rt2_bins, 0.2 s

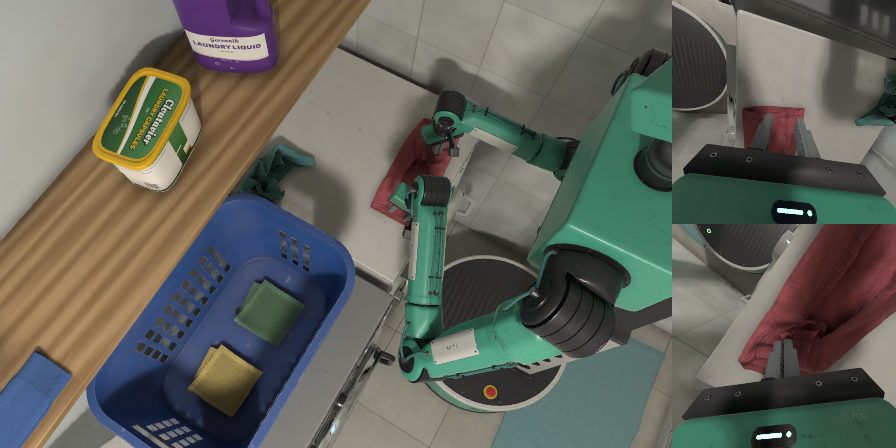R 435 -219 45, -1 -1 -100, 65 76 -1, 3. L 431 42 118, 29 -1 -96, 96 -2 29, 32. Base. Camera 293 577 1403, 19 -31 -93, -87 -49 -2

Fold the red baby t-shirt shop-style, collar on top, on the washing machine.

0 128 127 130 128 128 128 255 128 128 128 128 128 128 180 128 128 128
